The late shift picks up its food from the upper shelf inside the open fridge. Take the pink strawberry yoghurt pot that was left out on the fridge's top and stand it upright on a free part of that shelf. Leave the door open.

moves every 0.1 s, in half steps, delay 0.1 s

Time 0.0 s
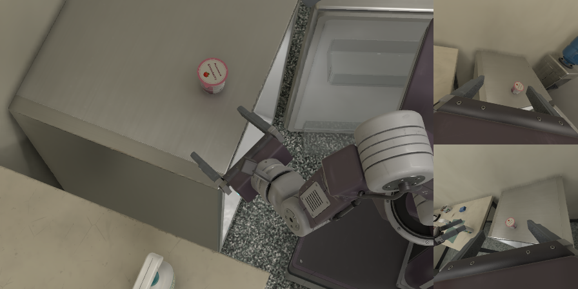C570 R542803441426563477498532595110e623714426 L502818369448552568571482568110e558723326

hold
R502502501 L500502500
R502510501e500512500 L500510500e500512500
R500522500e501524498 L502520501e502522501
R500532500e501536498 L502532501e504534500
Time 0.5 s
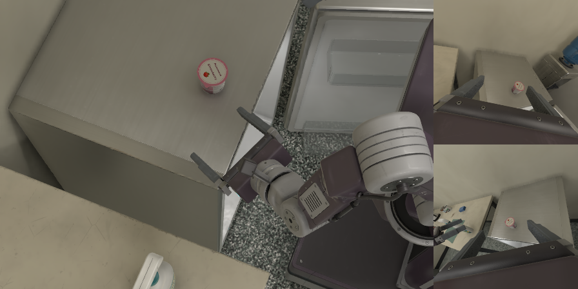C570 R542805441426563477498532595110e622714426 L502820369448552568571482568110e557724326

R500542500e500542500 L502542501e498542499
R503552499e495546504 L501552498e492550498
R501554498e494546506 L501552498e490550497
R500546500e496544502 L500546500e496546500
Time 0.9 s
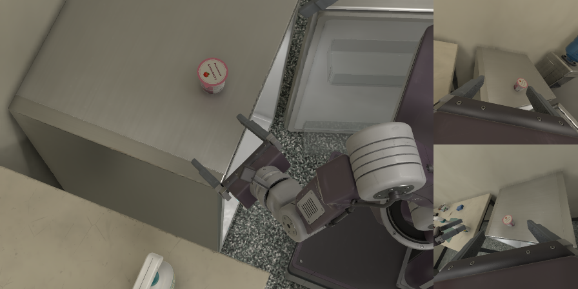C570 R542815441426563477498532595110e622723427 L502830369448552568571482568110e557732326

R502542501e500542500 L502542501e500542500
R502540501e500542500 L502542501e500542500
R503542499e499542502 L503542499e498544499
R501540498e500542500 L502540501e500542500
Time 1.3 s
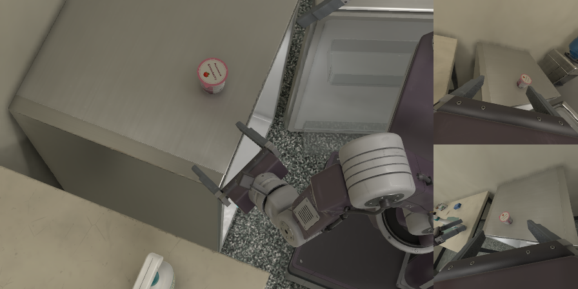C570 R542824441426563477498532595110e621732427 L502839369448552568571482568110e556742326

R500538500e501542498 L500538500e504540500
R502540501e501542498 L500540500e502542501
R502542501e500542500 L503542499e500542500
R502544501e499542502 L503542499e498544499
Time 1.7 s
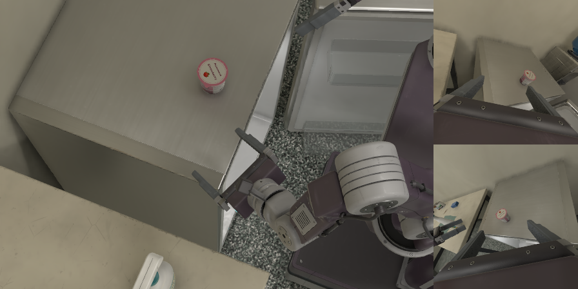C570 R542833441426563477498532595110e621740427 L502848369448552568571482568110e556751326

R500542500e500542500 L500542500e500542500
R501540498e501542498 L500540500e502542501
R501540498e501542498 L502540501e502542501
R502540501e501542498 L502540501e502542501
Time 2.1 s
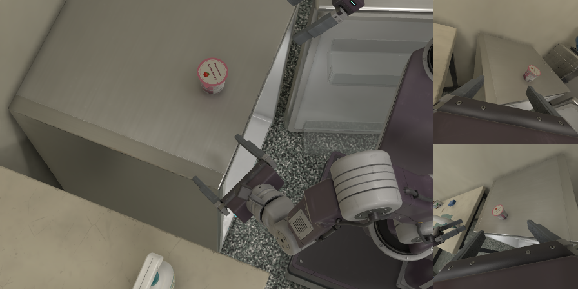C570 R542842441426563477498532595110e621749427 L502857369448552568571482568110e556759326

R502542501e500544500 L502542501e500542500
R502542501e500544500 L500540500e502542501
R500536500e505542496 L501536498e506538501
R500526500e511540490 L501526498e515532502
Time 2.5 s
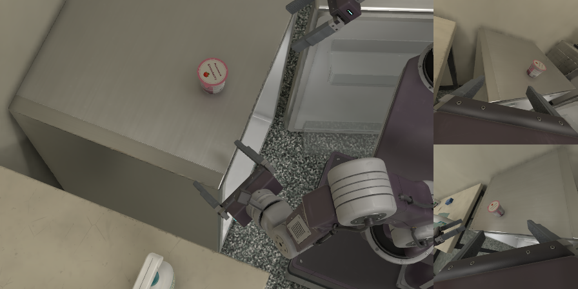C570 R542851441426563477498532595110e621758427 L502866369448552568571482568110e556768326

R503514499e507524492 L503514499e511520502
R503504499
hold
hold
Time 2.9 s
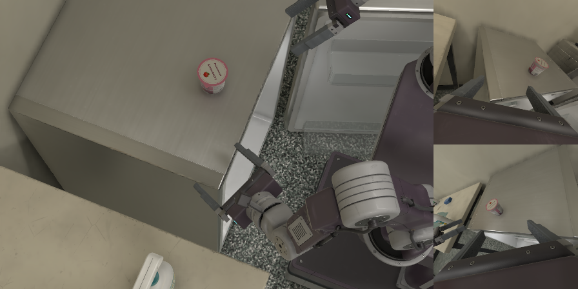C570 R542853441426563477498532595110e623764426 L502868369448552568571482568110e558773326

hold
L500500500
L499500502500502500476
L483498513500508504500
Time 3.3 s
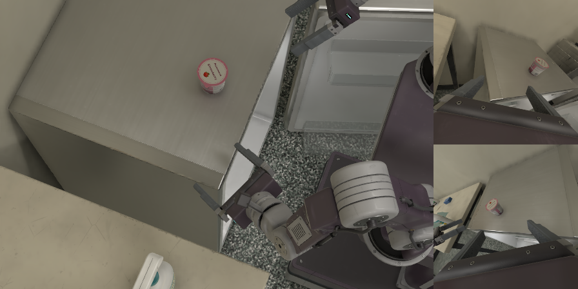C570 R542853441426563477498532595110e623763426 L502868369448552568571482568110e558773326

L467494529499518506500
L473490549498524511500
L491486567501528514500
L519480578504526516500
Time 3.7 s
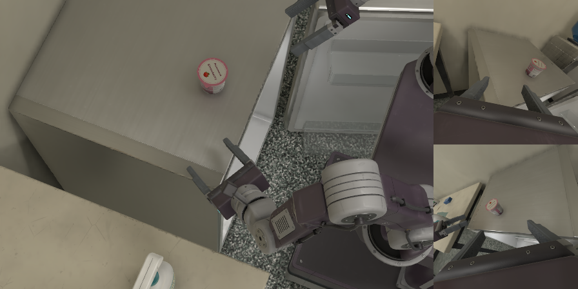C570 R542853441426563477498532595110e623763426 L497867376455550574580487558086e554775328

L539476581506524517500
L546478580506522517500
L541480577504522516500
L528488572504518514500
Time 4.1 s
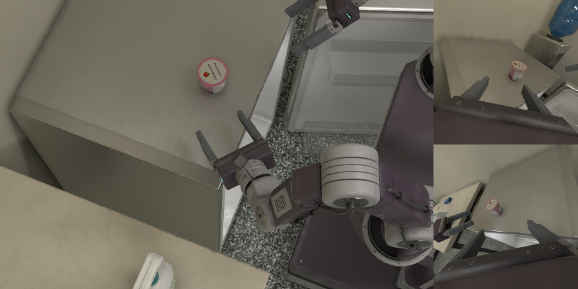C570 R542853441426563477498532595110e623763426 L504863393463543582590495543086e554775334

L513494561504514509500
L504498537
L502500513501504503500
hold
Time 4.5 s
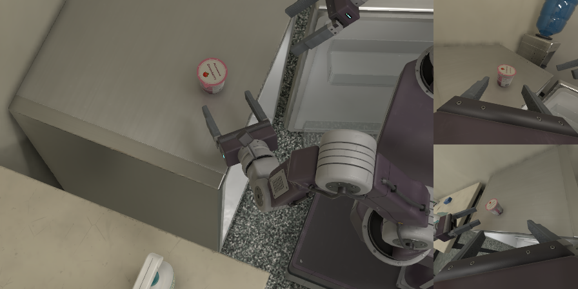C570 R542853441426563477498532595110e623763426 L507862404467539586593500536086e553776340

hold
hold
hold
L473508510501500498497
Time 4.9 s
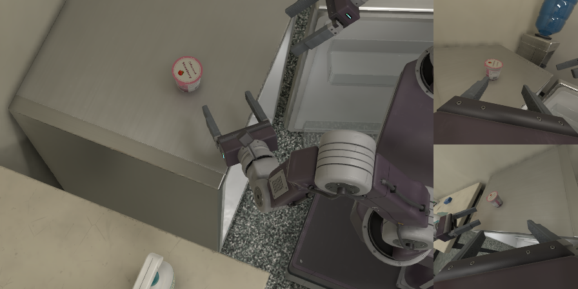C570 R542853441426563477498532595110e623763426 L507862403468539586594500535086e552776340

L444520520501500498496
L428530532
L427532541500498500497
L440532555
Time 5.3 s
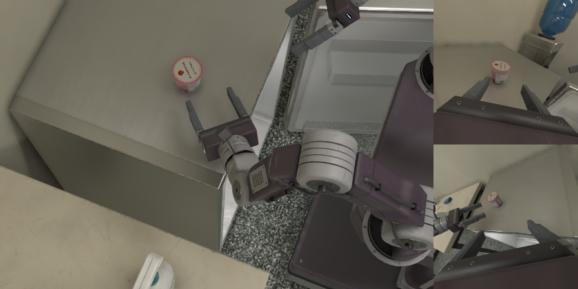C570 R542853441426563477498532595110e623763426 L495867409469539587594499534079e546782343

L454528563501498503497
L468522562
L475516555500498500497
L482508547500498500500
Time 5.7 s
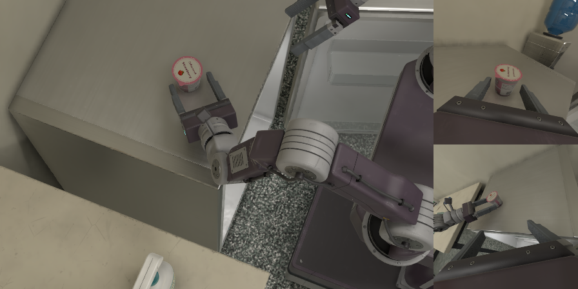C570 R542853441426563477498532595110e623763426 L486872421468539587594500535073e540791351

L486504536500498500497
L493500519
L499498506500500500497
hold
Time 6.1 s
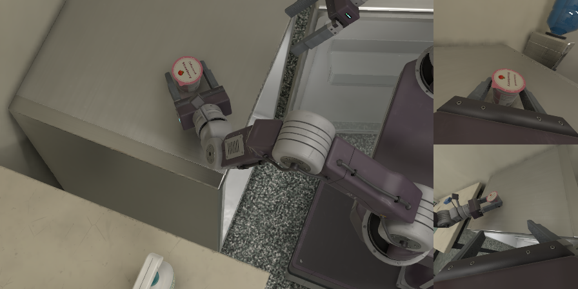C570 R542853441426563477498532595110e623763426 L484874428468539586594499535067e539794355

L501498498501500503497
hold
L503498499500500500497
hold
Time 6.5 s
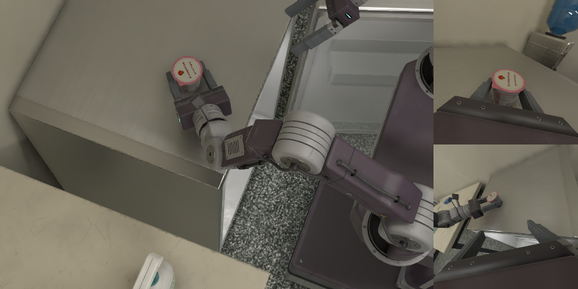C570 R542853441426563477498532595110e623763426 L484874428468539586594500535061e539794355

L503498499500500500497
hold
L505494496
L519476488500504500500
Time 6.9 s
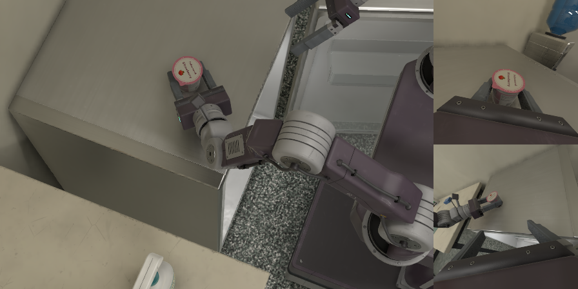C570 R542853441426563477498532595110e623763426 L484873428468539586594500535060e539794355

L536456477500508500500
L562456462500514500500
L583464449500518500500
L594478442500522500500
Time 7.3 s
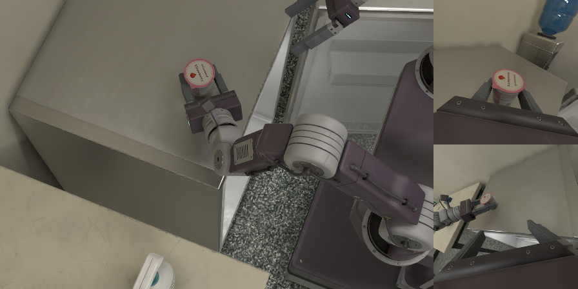C570 R542853441426563477497532595110e623763426 L493867422474539588596500529060e543787351

L600488440500524500500
L600496440503524499500
L600500440503524499500
L600510440500522500500
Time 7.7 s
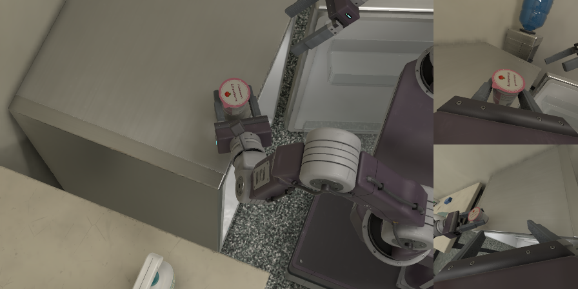C570 R542853441426563477497532595110e623763426 L513865409487539591599500514060e547781343

L599520442500522500500
L593538448501520498500
L583558454501518498500
L565578468500512500500
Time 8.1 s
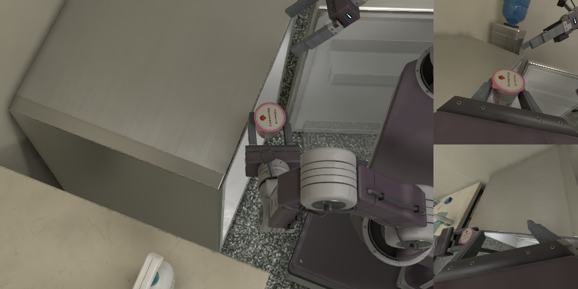C570 R542853441426563477497532595110e623763426 L532871397500538592600500501060e546781335

L545594482
L523604500498498499500
L504606514498490499500
L487604527498486499500
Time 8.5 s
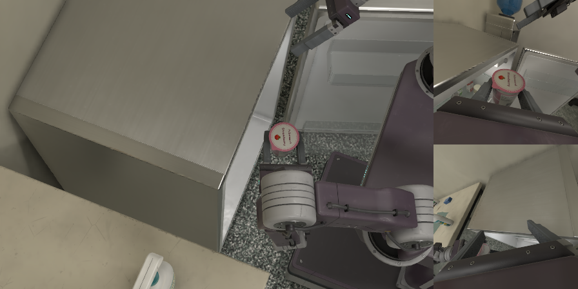C570 R542853441426563477498532595110e623763426 L539891395501538592600500499060e531799331

L474598533498482499500
L466592538497478501500
L463584539497478501500
L463572536499480502500
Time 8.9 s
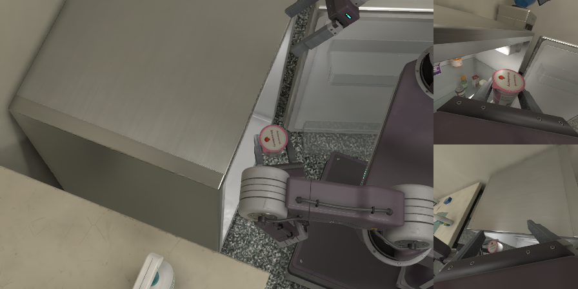C570 R542853441426563477498532595110e623763426 L534911402489539592599499512060e523822340

L467556529500482500500
L479530516
L493508505
hold
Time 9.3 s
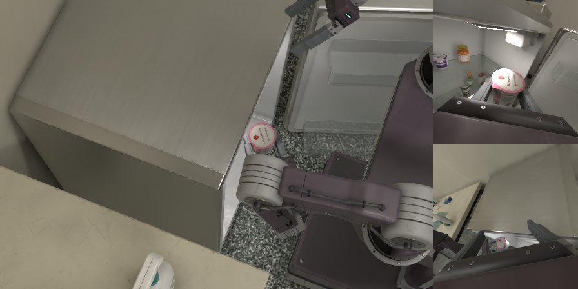C570 R542853441426563477498532595110e623763426 L528921407481539590598499521060e524834350

L500496500
hold
hold
hold
hold
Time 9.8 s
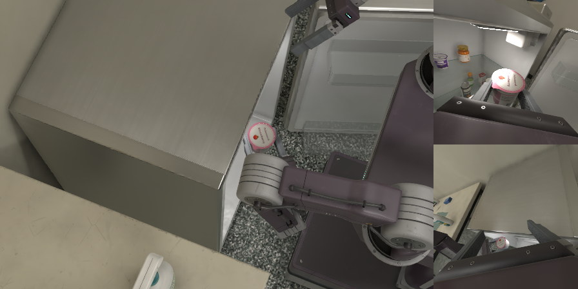C570 R542853441426563477498532595110e623763426 L528921408481539590598499521060e524834350

L501496498
hold
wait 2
L486524515500492500500
L470552531500486500500
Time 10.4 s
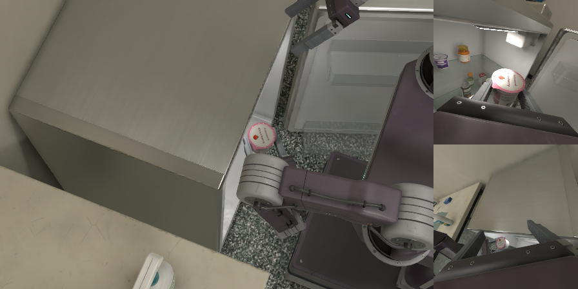C570 R542853441426563477498532595110e623763426 L528921407481539590598499521060e524834350

L461572542499482502500
L459578543499480502500
L460582544500478500500
L463582543500476500500
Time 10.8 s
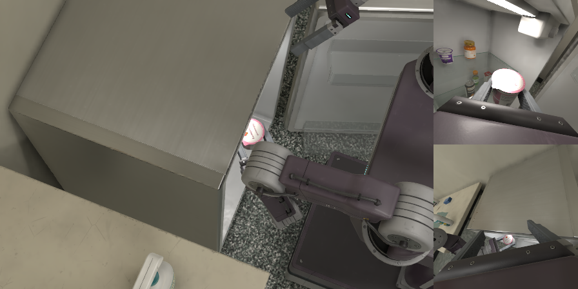C570 R542853441426563477498532595110e623763426 L521935415471539587595500532060e528846361

L453572544499476502500
L437558544499476502500
L420538541498478499500
L411520538498482499500
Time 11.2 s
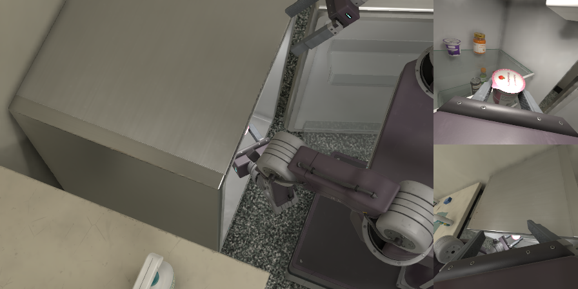C570 R542853441426563477498532595110e623763426 L510950425457538582588500547060e538860371

L409506533498486499500
L417502528500488500500
L430506521500490500500
L444512516499492502500
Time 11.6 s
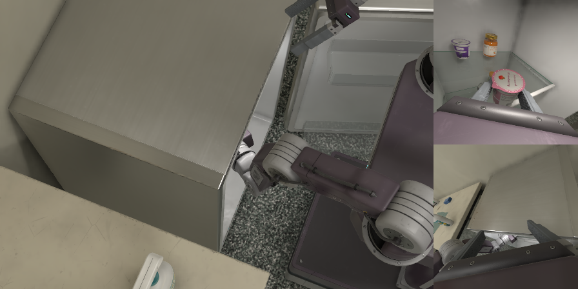C570 R542853441426563477498532595110e623763426 L492953433449539577583499555060e541866371

L467518509
L487522502
L497514498500498500500
hold
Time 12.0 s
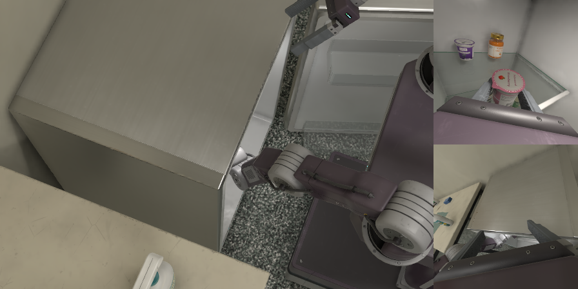C570 R542853441426563477498532595110e623763426 L485957436447539575582500558060e544874368

hold
L500498500500500500530
hold
hold
hold
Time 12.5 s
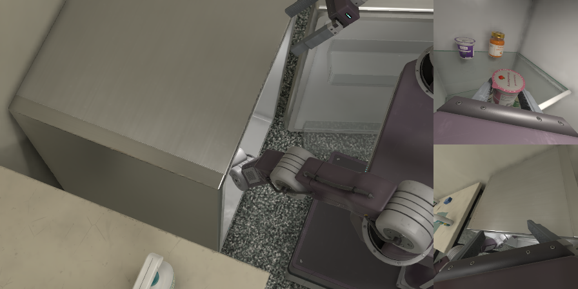C570 R542853441426563477498532595110e623763426 L484958436446539575581500558060e545875367

hold
hold
L505498496
L519494479
L536486458
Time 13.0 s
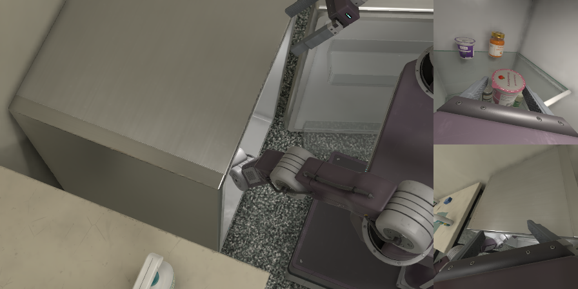C570 R542853441426563477498532595110e623763426 L485958435446539575581500558090e545875368

L549468443500502500500
L560452440500504500500
L568444447500504500500
L575442456500504500500
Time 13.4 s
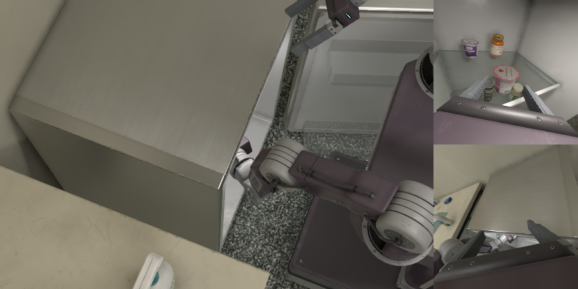C570 R542853441426563477497532595110e623763426 L494952425447539575582500558090e538863369

L581444464501506498500
L582446471
L574452476502504501500
L561460480502504501500
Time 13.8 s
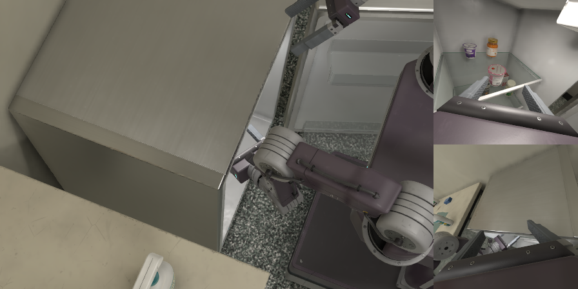C570 R542853441426563477497532595110e623763426 L510941417449540576583499556090e535851371

L536476486
L515490495
hold
hold
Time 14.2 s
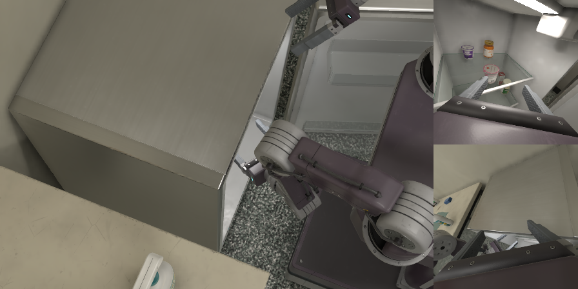C570 R542853441426563477498532595110e623763426 L518936414450540577584499554090e535848372

hold
hold
hold
L503500499
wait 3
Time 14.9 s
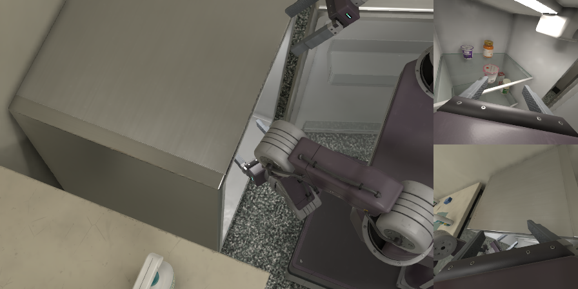C570 R542853441426563477498532595110e623763426 L518936414450539577584499554090e535849372

hold
hold
hold
hold
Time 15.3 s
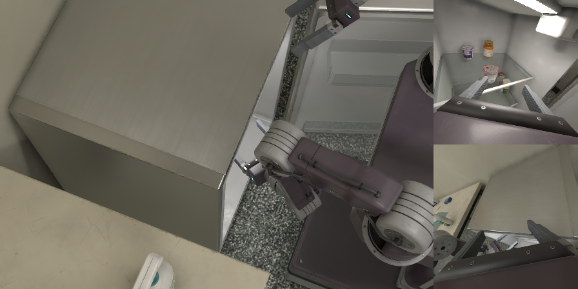C570 R542853441426563477498532595110e623763426 L518936414450539577584499554090e535849372

hold
hold
hold
hold
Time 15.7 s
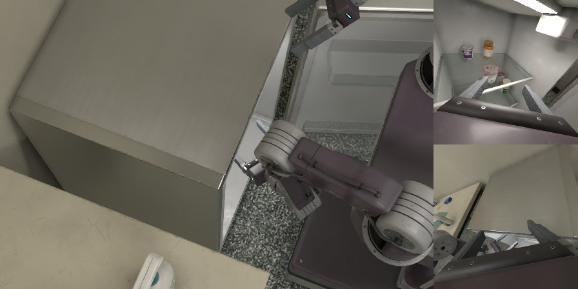C570 R542853441426563477498532595110e623763426 L518936414450539577584499554090e535849372

done
